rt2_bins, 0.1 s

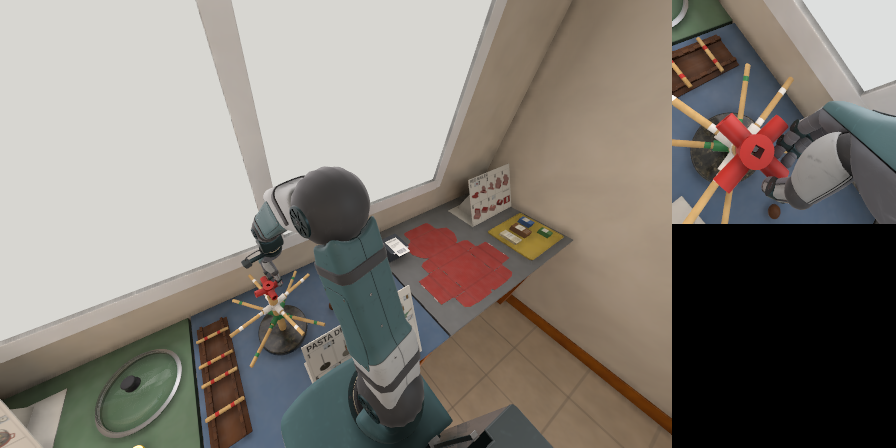R 480 102 326, -45 -11 -88, 86 20 -47, 21, tips 15 29 124, 24 64 125, 6 65 125. Base. Camera 13 133 966, 65 -35 -67, -48 -88 0

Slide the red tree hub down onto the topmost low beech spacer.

0 130 129 128 124 130 146 199 128 128 128 128 128 128 128 128 128 128 128 128
